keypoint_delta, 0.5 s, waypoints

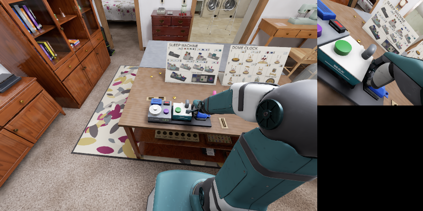R 219 600 447, 0 100 0, 11 0 99, 10, tips 15 33 124, 24 58 125, 6 59 124. Base. Head 7 50. Camera 653, 0 76 65, 100 0 0

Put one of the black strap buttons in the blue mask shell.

R501503500496500481501501518t500491500i500512500m500510501 B500500500 E501500
